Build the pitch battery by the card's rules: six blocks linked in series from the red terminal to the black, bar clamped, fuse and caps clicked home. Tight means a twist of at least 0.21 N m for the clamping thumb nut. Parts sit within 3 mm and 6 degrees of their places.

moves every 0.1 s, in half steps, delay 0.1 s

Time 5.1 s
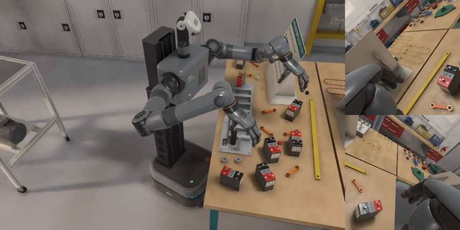C543 R559723457500600500582500443096t517487622i529606624m506607625r482607621e457709464 L633730543500600500418501558096t517513622i529394623m506393625r482393621e609739629

hold
B497500506
B488500520
L498498504 B477499539
R498494510 L496496509 B469498555
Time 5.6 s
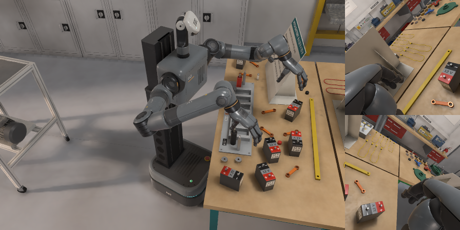C543 R561724460500600501584501446096t517487622i529606624m506607625r482607621e457709465 L632730549500600500416500555096t517513622i529394623m506393625r482393621e607739633

B465498561
L499498506 B465498557
B471499546
B481499530
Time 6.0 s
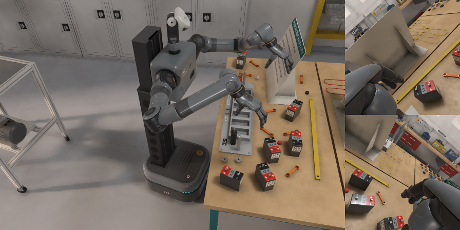C543 R570723484500600500592500461096t517487622i529606623m506607625r482607621e468709469 L624730584500600499408501540096t517513622i529394623m506393625r482393621e586739660

R501504492 B492500511
R503504493 L505504493
hold
hold
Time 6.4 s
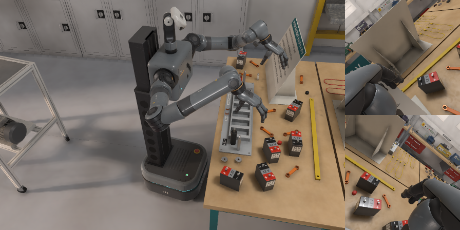C543 R571723488500600500594500465096t517487622i529606624m506607625r482607621e470709470 L622730590500600500407501536096t517513622i529394623m506393625r482393621e577739668

hold
hold
L500500500
hold
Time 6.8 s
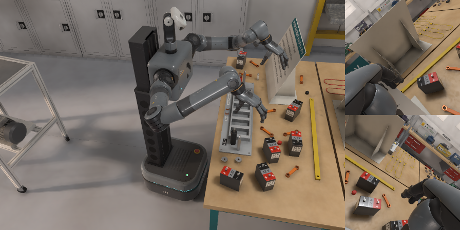C543 R570723488500600500593500465096t517487622i529606623m506607625r482607621e469709470 L622730589501600500407501536096t517513622i529394623m506393625r482393621e578739667

hold
hold
hold
R500500504503500499500
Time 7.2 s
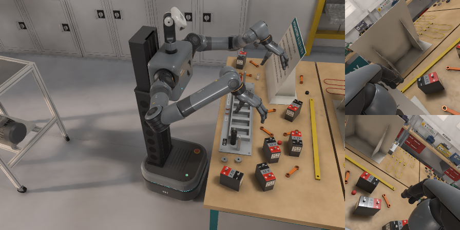C543 R571723488500600500594500465096t517487622i529606624m506607625r482607621e470709470 L622730589500600500407501536096t517513622i529394623m506393625r482393621e578739667

R502502510507500499500
R503504519512500497500
R502504531519500495500
R501502542527500494500e491500500
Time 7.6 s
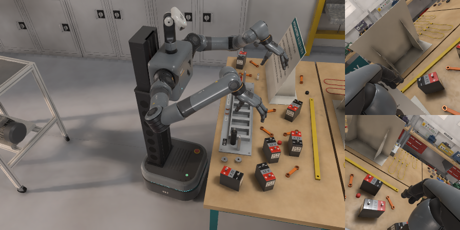C543 R571724491502600507594501465096t517487622i529606623m506607625r482607621e470710470 L622730589500600500407500536096t517513622i529394623m506393625r482393621e578739667

R504500552534502493500e491500500
R503498558542504494500e489504500
R502494564551504494500e491508500
R503486569557508494500e485508500
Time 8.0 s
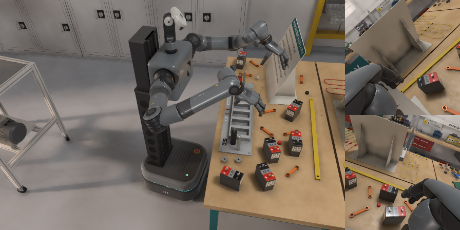C543 R572724503506594533593507464096t517487622i529606623m506607625r482607621e468711470 L622730589500600500407501536096t517513622i529394623m506393625r482393621e578739667

R501478572563510497500e480504500
R499468572572514501500e482504501
R502456566579518504500e480506500
R506446557586522507500e482508501
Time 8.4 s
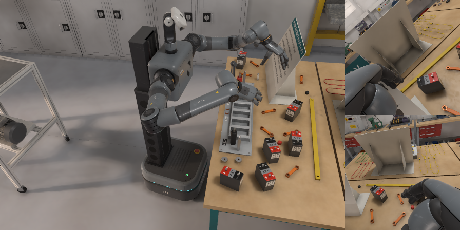C543 R572717520512567573590524463096t517487622i529606623m506607625r482607621e465712470 L622730589500600500407500536096t517513622i529394623m506393625r482393621e578739667

R510438542591526511500e480504502
R514434523597528518500e478506501
R519432502603532523500e481508503
R527438477607536529500e479504504
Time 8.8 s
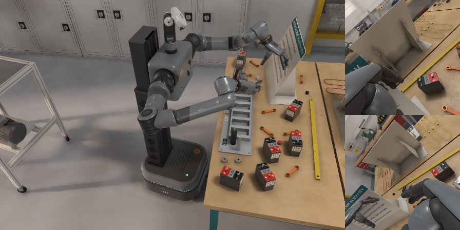C543 R574703528523518596581552471096t517487622i529606623m506607625r482607621e461713471 L622730589500600500407500536096t517513622i529394623m506393625r482393621e578739667

R536450452609538535500e479502504
R542466429612542543500e479500504
R543478412617544547500e481504503
R542474405624544545500e484502502
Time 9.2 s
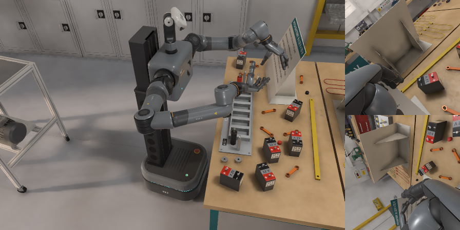C543 R584690515558451565555582513096t517487622i529606623m506607625r482607621e456713471 L622730589500600500407500536096t517513622i529394623m506393625r482393621e578739667

R532460411628540541500
R520454424626536536500
R509464434625530533500
R502482446624526530500
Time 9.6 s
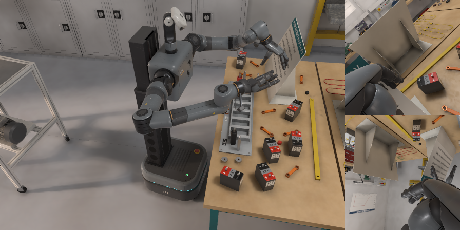C543 R591683496582443500544563564096t517487622i529606623m506607625r482607621e454713472 L622730589500600500407500536096t517513622i529394623m506393625r482393621e578739667

R495502456622522531500
R492518468620520531500
R487530479615520531500e501510498
R480542485609524535500e498504499
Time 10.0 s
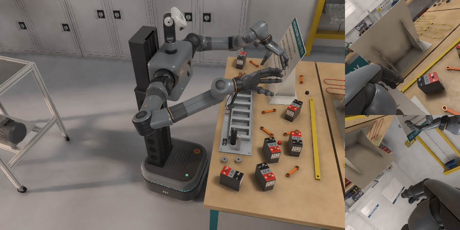C543 R590685484586497449551493586096t517487622i529606623m506607625r482607621e455716471 L622730589500600500407501536096t517513622i529394623m506393625r482393621e578739667

R474556484597528538500e497500501
R471566487580528542500e496498500
R465574489568526545500e497498501
R460582496561526546500e497498501
